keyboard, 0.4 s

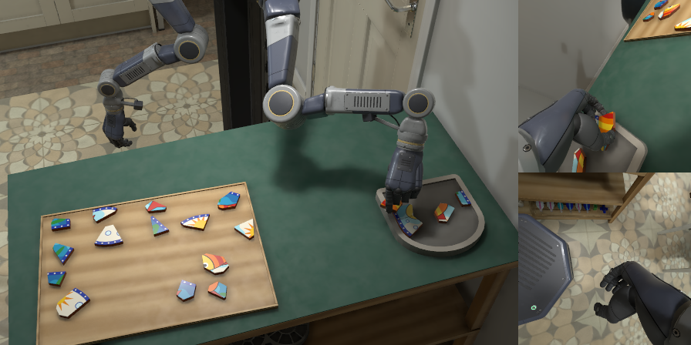R -453 1439 1500, 27 83 50, -40 56 -72, 32, tips 15 23 124, 21 70 125, 4 70 125, -12 70 122, -28 73 109. L 288 1101 919, 0 100 0, 28 0 96, 19, tips 15 -23 124, 15 -71 125, 6 -45 63, -10 -42 56, -22 -42 51. Base. Camera 1984, -1 74 68, 100 2 0

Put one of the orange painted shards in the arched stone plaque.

R> x1 L> d84 f5 w19 e1 x15
